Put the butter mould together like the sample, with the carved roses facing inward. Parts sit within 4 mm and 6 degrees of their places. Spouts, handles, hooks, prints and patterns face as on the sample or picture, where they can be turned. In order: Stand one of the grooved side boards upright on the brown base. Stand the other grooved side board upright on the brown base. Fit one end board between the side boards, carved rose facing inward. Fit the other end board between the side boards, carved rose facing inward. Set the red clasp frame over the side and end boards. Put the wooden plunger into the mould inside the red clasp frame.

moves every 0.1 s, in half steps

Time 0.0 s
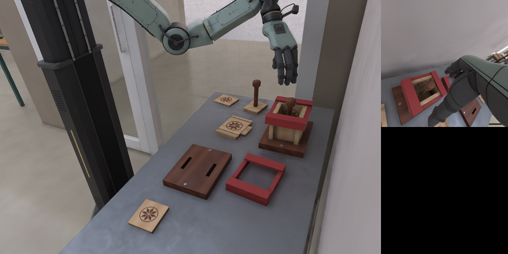C533 R574595471501600499513499401115t519487648i527625649m505626650r484626645e484567503

hold
B495500500
B485500500
B475500500
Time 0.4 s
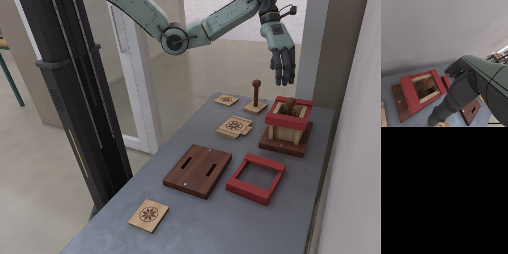C533 R571596473500600499513499401115t519487648i527625649m505626650r484626645e482567504

B474500500
B483500500
hold
hold
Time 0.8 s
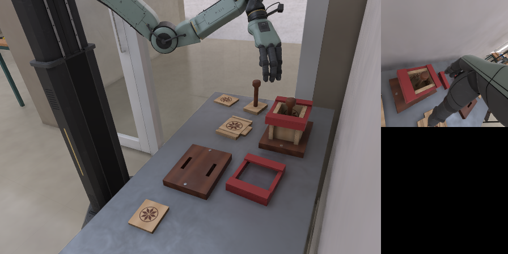C533 R564594476502600499513499401115t519487648i527625649m505626650r484626645e475567507

hold
hold
hold
hold
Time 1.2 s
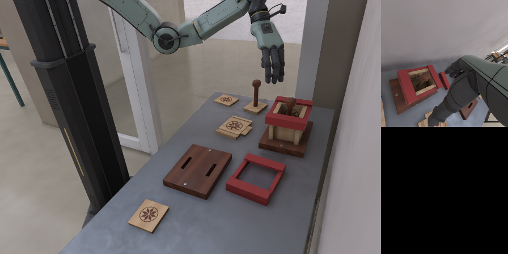C533 R564594476501600499513499401115t519487648i527625649m505626650r484626645e475567507

hold
hold
hold
Ri501500500r500497500
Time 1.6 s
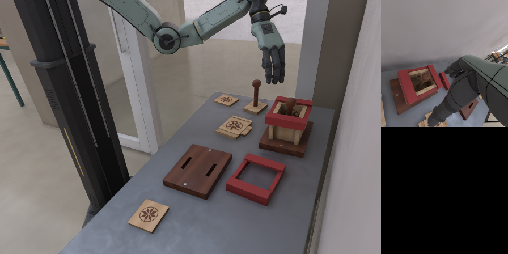C533 R565595475501600499513499401115t519487648i527625649m505626650r484626645e475567507

Ri502500500m501500500r500471500
Ri503500500m502500500r501436480
Rm503500500r502433450
Rr503458443
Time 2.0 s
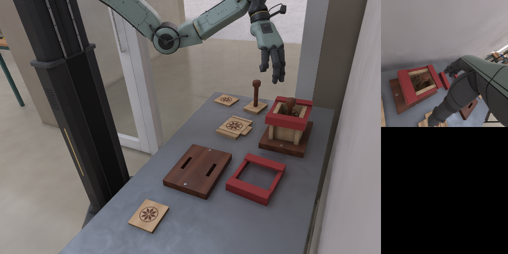C533 R565595476501600499513499401115t519487647i530625649m508626650r485553609e475567507

R500500500r502487462
hold
Rr500500493
R499502502t500502501i500496501m500498500r500501495
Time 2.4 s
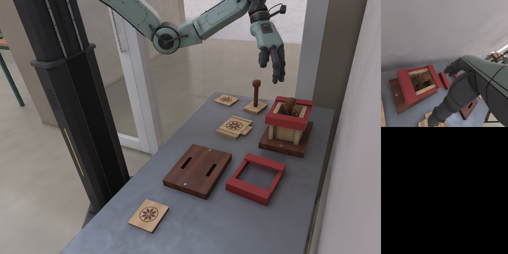C533 R565595476501600499513499401115t519487647i530625649m508626650r487548582e475567507

R496512505498494504500t500505501i500495501m500495500
R490524509495490507500m500495500
R482538517491484511500t500505501i500498500m500499500r500500499
R475552524489478515500t500512503i500494501m500496501r500500497
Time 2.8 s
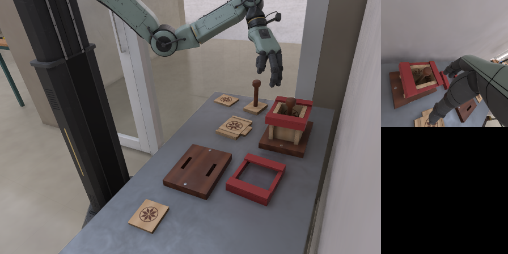C533 R562601478495600494522496403108t519493649i530619650m508621650r487549579e472570509

R473560528489474517500t500500501i500501500m500499500r500499500
R471564527489474517500t500502501i500499500m500496500r500499500
R471564527489474517500t500494498i500503499m500501499r500500501
R471564529488472519500
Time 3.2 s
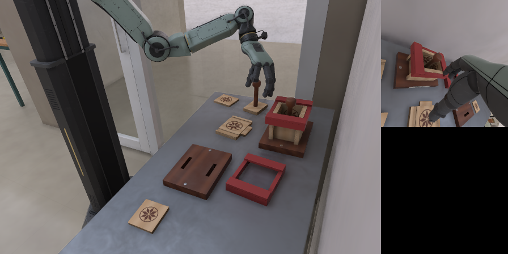C533 R555615484483597483543492410106t520494649i530619650m508619650r487548579e464575512

R471566529488472519500t500497499m500502500
R471566529489472517500
R471566529491472518500
R471564527491474518500
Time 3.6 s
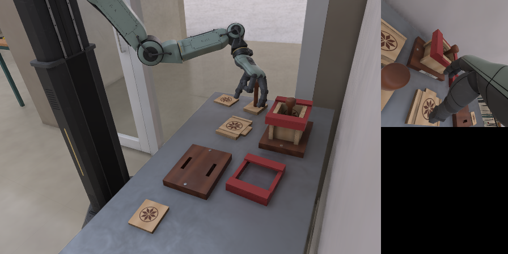C533 R548630490475592470562492422109t520492649i530620650m508620650r487548579e456580515

R474560526489476517500
R477554523489478515500
R482538517494484510500
R489524511498490506500
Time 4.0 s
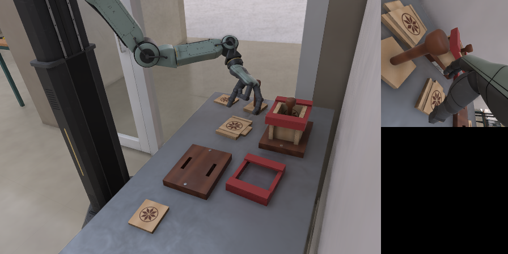C533 R543640494471587460573494432109t520492649i530620650m508620650r487548579e452582517

R496512505
R498504499
R499500497500500500500
hold
R500500500
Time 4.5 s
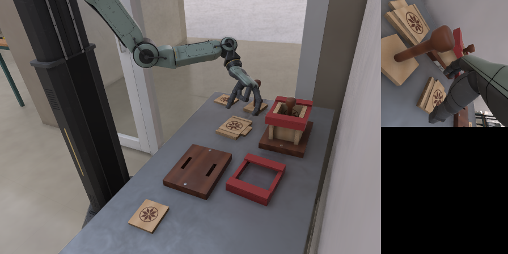C533 R543641494471586459574494434109t520492649i530620650m508620650r487548579e451582517

R500510500e502510501
R500524500e502524501
R500532500e500534500
R502526501e500528500
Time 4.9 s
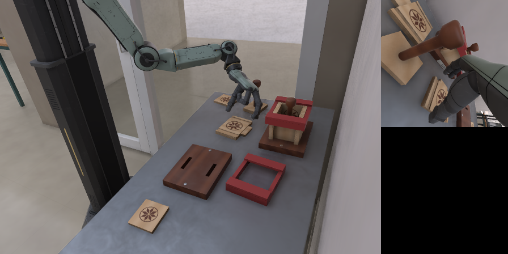C533 R543645494471587459574494433109t520492649i530620650m508620650r487548579e451587517

Re500514500
R500500500
hold
hold
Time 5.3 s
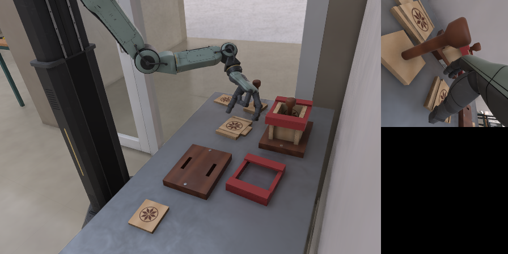C533 R543647494471587459574494433109t520492649i530620650m508620650r487548579e451588517

hold
R497514501
R497526503
R497528501
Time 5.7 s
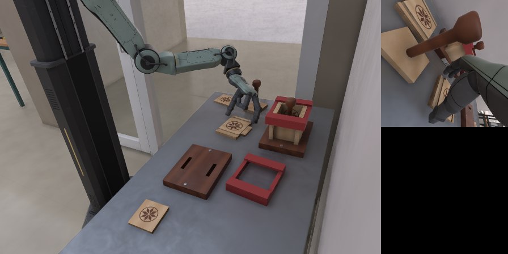C533 R543650494471586459574494433109t520492649i530620650m508620650r487548579e451588517

R500522500t500502500i500498500m500498500
R500514500t500505500i500494500m500495500
R500506500t500508500i500491500m500492500
Rt501511500i500490500m500490500
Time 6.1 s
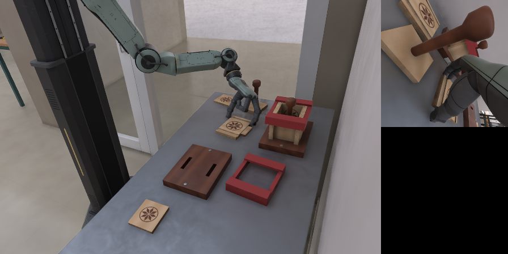C533 R543653494470587459574494433098t518496648i530612650m508614650r487548579e452588517

Rt502512500i500495500m500495500
Rt502506500i501494500m500495500
Rt502503501i501498500m500499500
Rt502509502i500495501m500496500r500500498
Rt502516501i500492501m500494500r500500496
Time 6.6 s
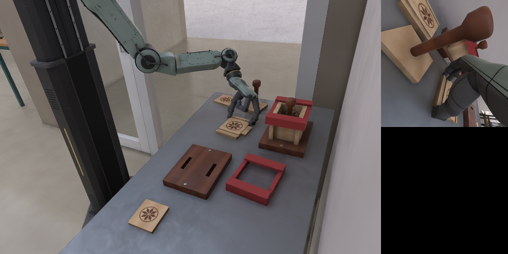C533 R543652494471587460574494433088t517502649i530609650m508608650r487548578e452588517

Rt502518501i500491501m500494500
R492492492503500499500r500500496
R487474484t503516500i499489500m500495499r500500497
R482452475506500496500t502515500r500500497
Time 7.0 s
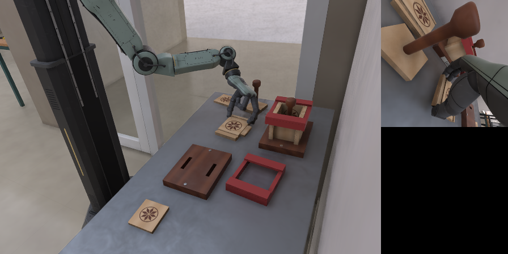C533 R541649492471588461574494433085t519504649i531610650m508606650r487548573e449589516

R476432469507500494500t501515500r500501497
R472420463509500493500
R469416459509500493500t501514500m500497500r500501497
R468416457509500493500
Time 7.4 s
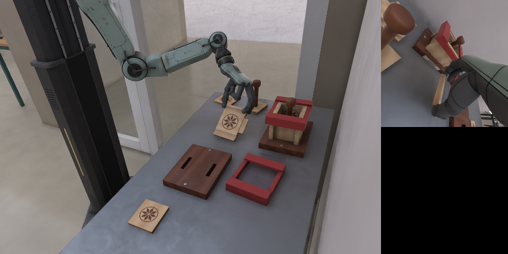C533 R535631484477592468574495433082t518505649i531610650m508602649r487550570e439593512

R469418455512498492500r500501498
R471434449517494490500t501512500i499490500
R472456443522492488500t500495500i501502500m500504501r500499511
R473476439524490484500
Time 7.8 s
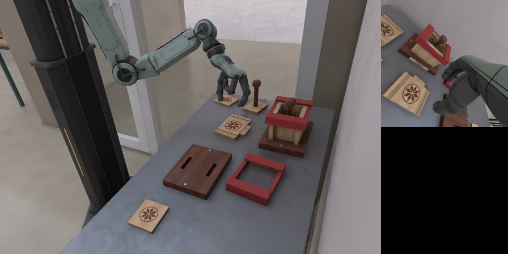C533 R529619473487597481577498437073t519511649i531603650m508604650r487549575e432595507

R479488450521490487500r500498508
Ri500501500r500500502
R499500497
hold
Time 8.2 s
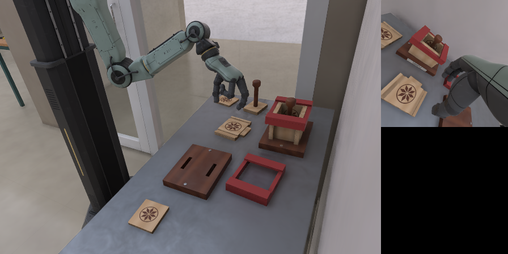C533 R527618469492599488579499439079t519507649i531605650m508605650r487548579e428596505

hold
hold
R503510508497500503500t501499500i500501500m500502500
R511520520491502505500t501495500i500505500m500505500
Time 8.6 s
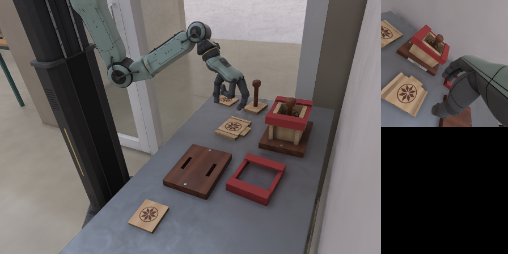C533 R528619470490598486579499439081t519506649i531606650m508606650r487548579e428596505

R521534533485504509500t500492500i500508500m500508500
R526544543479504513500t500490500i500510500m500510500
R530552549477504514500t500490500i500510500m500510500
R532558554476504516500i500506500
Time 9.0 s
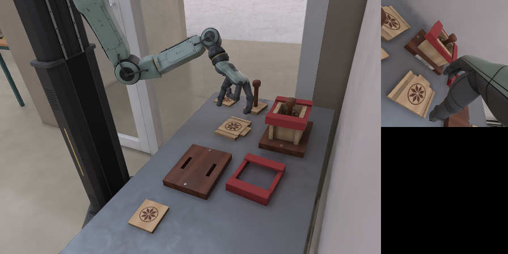C533 R533630479480594471577497437107t519493649i531619650m508619650r487548579e433595508

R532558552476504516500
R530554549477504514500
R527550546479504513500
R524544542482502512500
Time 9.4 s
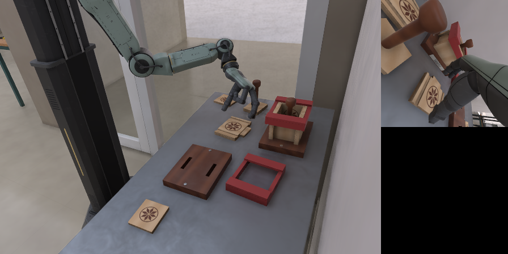C533 R539641489468584456576494435109t519492649i531620650m508620650r487548579e446591514

R520538534485502509500
R513528525489502506500
R507516514494500504500
R504506506
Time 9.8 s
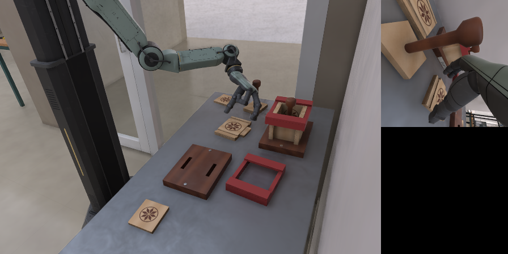C533 R542646493464579450575493435109t519492649i531620650m508620650r487548579e454587519

hold
R498500499
hold
R500508500
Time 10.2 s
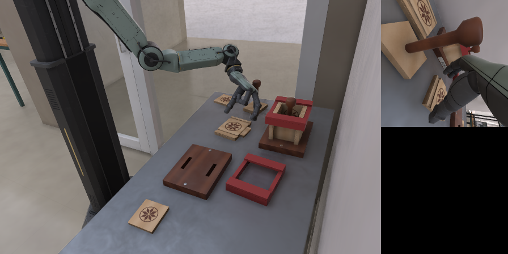C533 R541646494464579450575493435109t519492649i531620650m508620650r487548579e454587519

R500522500
R500530500500502500500
R500528500
R500520500t500502500i500497500m500497500
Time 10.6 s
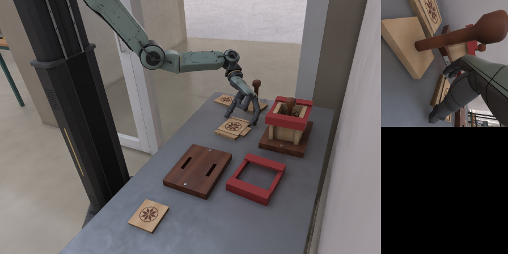C533 R541652494463579450575493434108t519492649i531620650m508620650r487548579e456586520

R500510500t500506500i500493500m500494500
R500504500t500508500i500491500m500491500
Rt501511500i500490500m500490500
Rt502510500i500496500m500496500
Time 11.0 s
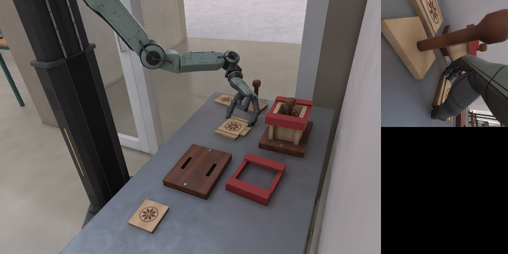C533 R542652494464579450575493434090t518501649i531610650m508609650r487548579e456585520

Rt502504500i500495500m500496500
Ri500498500m500499499
Rt502507501i500495500m500496499r500500498
Rt502514501i500492500m500494499r500500496
R495496496t503515501i500492501
R489482489503500497500t503517501i500489501m500493500r500500496
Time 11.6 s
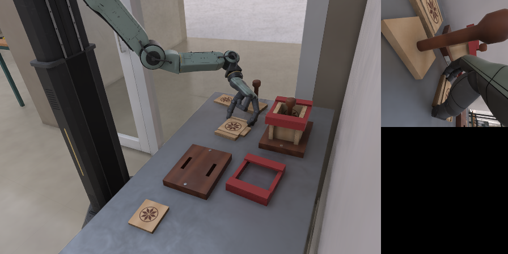C533 R541652493464579451575493434085t518503649i531610650m508606649r487549576e456586519

R486464481509500493500r500500497
R481448473512500492500t500516500r500500497
R478438469513500490500r500501497
R474432468513500490500
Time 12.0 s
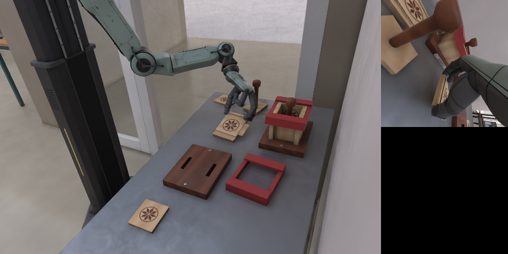C533 R538642488469585458575494434081t518505649i532610650m508600649r487549572e446591515

R473428465513500490500t501513500r500501497
R474424463515498489500
R474420463518498488500t502511500i499489500m500501500r500501498
R479430472521492487500r500501498
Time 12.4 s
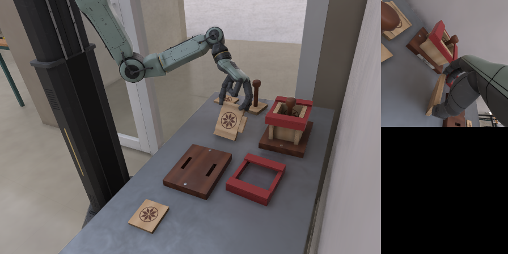C533 R532626481478592469575496434081t518505649i532611650m508599649r487550569e436594510

R491450485520486489500t502510500i498490500m500502500r500502498
R502468496522480489500t501509500i498491500
R506482500522478489500t501507500m500502500
R506490502522478489500t501506501i499493501
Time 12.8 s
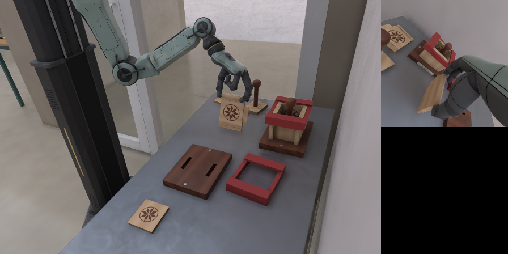C533 R532618480489598481582499443082t518504649i531610649m508601649r487552567e431595507

R506494502524478490500t501505501m500502501
R506496500524478490500i500494501r500499501
R506498500522478489500t501509500i500492500m500499500
R506504502519480491500t501515500i500489500m500496499
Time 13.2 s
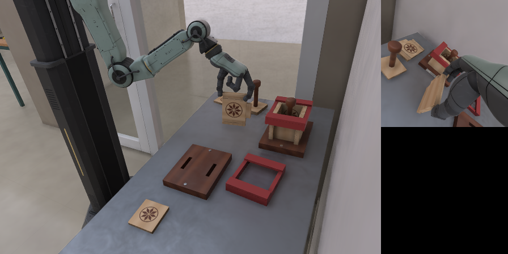C533 R534617481499600499592500460084t519503649i531610650m508603650r487551568e428596504

R504510502518482492500t501516500
R504516502515486495500t501516500i499487500m500496499
R502520501509492495500t501513500i498488501m500499500
R502522501t501510500i498490500m500501500r499501499
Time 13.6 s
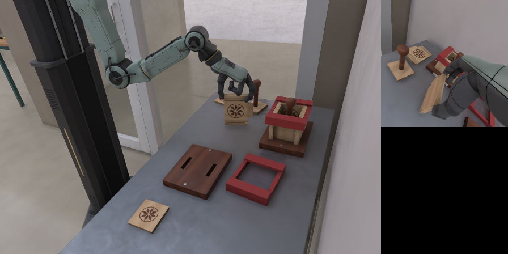C533 R535621482503600509596500471080t518505649i532610649m508598649r487551568e426596503

R500522500503500499500t502507501i499491501m500503501
R500514500t502504501i499492501m500504501r500500501
R500506500500500500500t502504500r500499502
Rt501507500i499491500m500501500r500499503
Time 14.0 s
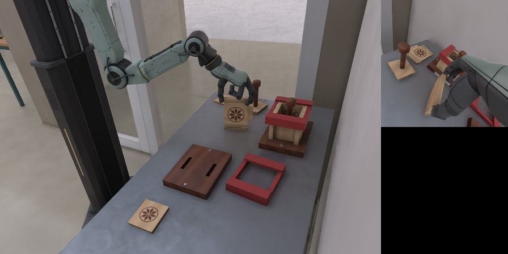C533 R535624482504599510596500471084t518503649i531610650m508602650r486551568e425596503

R498504499t501513500i499489500m500497499r500499502
Rt501516500i499488500m500496499r501500500
R498502499t501514501i499489501r500501498
R498502495503500499500t501510501i499490501m500500501
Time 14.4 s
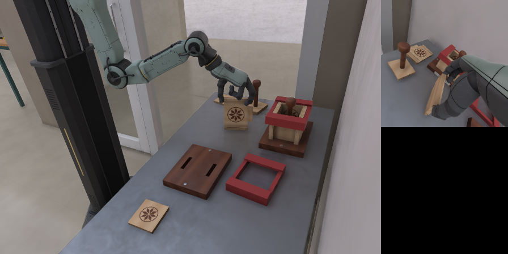C533 R535624482504599510596500471081t518504648i531610649m508599649r487551569e425596503

R499502493504500500500t501507501i499491501m500503501
R499504493506500500500t501505500i500492500
R499504493506500500500t501507500i500491500r500499501
R499502493504500500500t501511500i499489500m500499499
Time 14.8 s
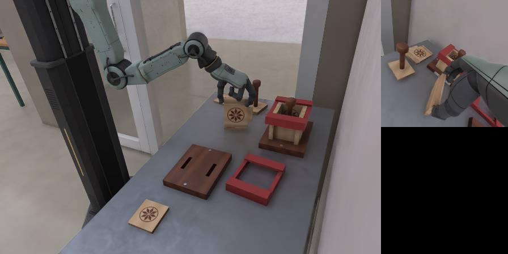C533 R535624481504599515596500471083t518503648i532610649m508601650r486551568e425596502

R499502493504500500500i499490501r500500499
R499502493505500498500t501508501i499492501
R499502493505500498500t500504500i500496500m500501500r500500499
R499502493506500500500t500499500i500499500m500501501r500500501
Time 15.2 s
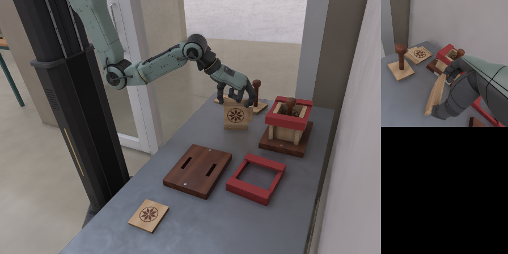C533 R534624479505598518596500471082t518504649i531610649m508600649r486551568e425596502

R500502496i500501500m500502501
Rt500499500r500500501
Rt500499500i500501500m500502500
Rt500498500i500501500m500502500
Rt500495500i500504500m500506500r500499501
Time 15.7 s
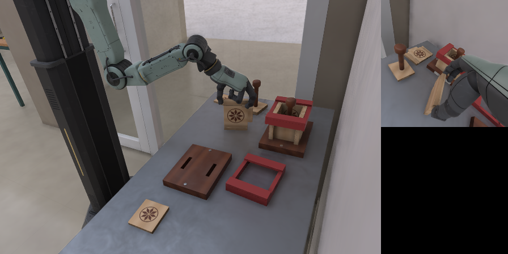C533 R534624479505598520596501471087t518501648i532612649m508603650r486551569e426596501

Rt501493500i499506500m500512500r500498505
Rt501491500i499508500m500515500r500498507
Ri499505501m500512500r500499507
R500500500t501498501r500499505
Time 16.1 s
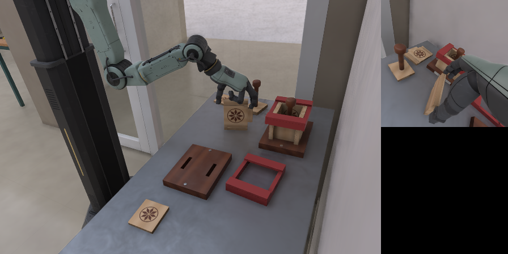C533 R534624479505598520596501471108t519492648i531621649m508617650r486549575e426596501

Ri500499500r500500504
hold
Rt500501500
hold
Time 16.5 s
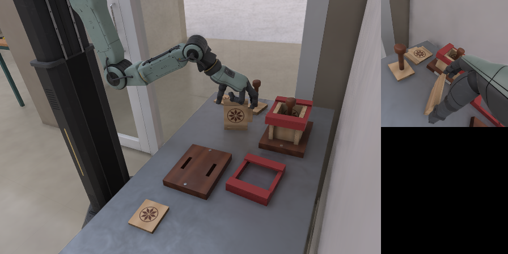C533 R534624479505598520596501471109t520492649i531620650m508621650r486549580e426596501

hold
R500498500499496497500
R501492498495492496500
R499484497492486494500
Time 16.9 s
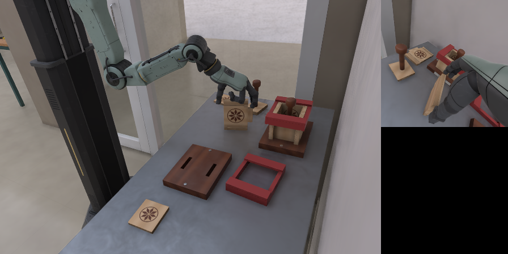C533 R534623479506598519597499474110t520492649i531620650m508621650r486549580e425596501

R498478499488480493500
R496476500484476491500
R496478500484474491500t500501500i500498500
R495484502484474491500t500503500i500497500m500496500
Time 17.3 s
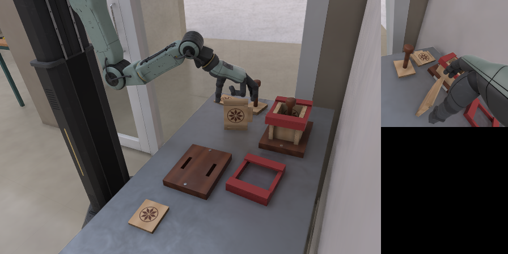C533 R534619478509599509599491492109t520492649i531620650m508621650r486549580e424596501

R492490503485474489500t500505501i500497501m500498500
R490498504485474489500t499500500i500499500m500501500
R490500504485472489500t500502500i500496500m500498500
R491502507485472489500t500503500i500496500m500496500
